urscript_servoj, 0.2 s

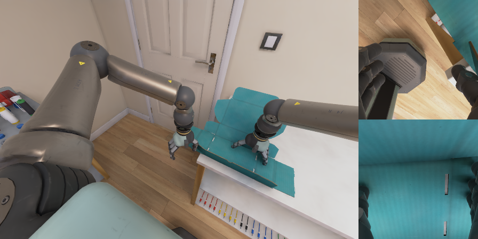R joints 105 11 -126 82 -58 11 -106, 615 -82 819, 13 -2 -99, -2 -100 2, 126, tips 0 -76 145, 23 74 147, 0 74 147, -23 75 146. L joints 110 41 -121 120 -67 4 -62, 449 202 838, 0 -2 -100, 67 -74 1, 90, tips 0 54 145, 23 -54 147, 0 -54 147, -23 -54 147. Torso joints 661. Base. Head 29 43. Camera 125 42 1392, 63 36 -69, 49 -87 0
servoj([1.8413, 0.1862, -2.2017, 1.4357, -1.0063, 0.2001, -1.8582]) # right
rq_move(0) # right
set_thumb([0.000, -0.076, 0.145]) # right
set_index([0.023, 0.074, 0.147]) # right
set_middle([0.000, 0.074, 0.147]) # right
set_ring([-0.023, 0.075, 0.146]) # right
servoj([1.9136, 0.7230, -2.1120, 2.0948, -1.1623, 0.0689, -1.0903]) # left
rq_move(73) # left
set_thumb([0.000, 0.054, 0.145]) # left
set_index([0.023, -0.054, 0.147]) # left
set_middle([0.000, -0.054, 0.147]) # left
set_ring([-0.023, -0.054, 0.147]) # left
set_torso([0.661])
set_base([0.000, 0.000, 0.0000])
set_head([0.5143, 0.7576])

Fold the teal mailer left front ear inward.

servoj([1.8282, 0.1772, -2.2120, 1.4311, -1.0014, 0.1898, -1.8626]) # right
set_thumb([0.000, -0.072, 0.147]) # right
set_ring([-0.023, 0.068, 0.148]) # right
servoj([1.9065, 0.6381, -2.0800, 1.9622, -1.1716, 0.1304, -1.1236]) # left
rq_move(61) # left
set_thumb([0.000, 0.059, 0.145]) # left
set_index([0.023, -0.057, 0.147]) # left
set_middle([0.000, -0.055, 0.147]) # left
set_ring([-0.023, -0.057, 0.147]) # left
